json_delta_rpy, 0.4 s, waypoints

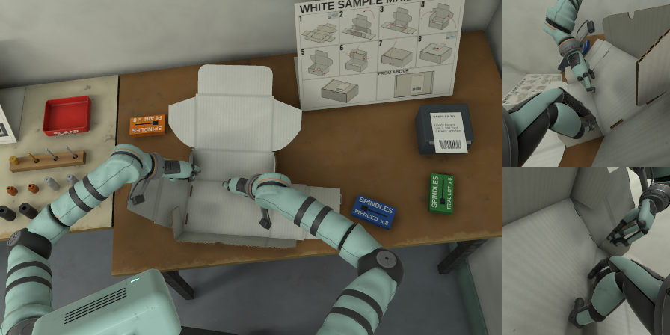R 560 -38 2, 32 -2 -95, 20 98 4, 25, tips 13 13 90, 13 65 92, 5 37 62. L 555 101 55, 20 -3 -98, -27 96 -9, 0, tips 9 -35 103, 17 -43 105, 3 -46 104. Base. Camera 80 -235 1189, 41 14 -90, 14 -99 -9

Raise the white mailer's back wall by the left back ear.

{"right": {"position": {"x": 1.9, "y": -1.1, "z": -11.8}, "rotation": {"roll": 0.5, "pitch": 0.6, "yaw": 0.1}, "grip": 0.35, "thumb": {"thumb_x": 4.0, "thumb_y": -4.1, "thumb_z": 2.7}, "index": {"index_x": 0.0, "index_y": 0.2, "index_z": 0.0}, "middle": {"middle_x": 0.0, "middle_y": 0.0, "middle_z": 0.2}}, "left": {"position": {"x": -11.5, "y": -14.2, "z": -34.8}, "rotation": {"roll": -0.8, "pitch": 4.9, "yaw": 6.3}, "thumb": {"thumb_x": 6.0, "thumb_y": -22.0, "thumb_z": -11.0}, "index": {"index_x": -0.5, "index_y": 17.8, "index_z": -9.2}, "middle": {"middle_x": 0.1, "middle_y": 8.4, "middle_z": -3.5}}, "base": {"forward": 0.0, "left": 0.4, "turn_left": 0.0}}
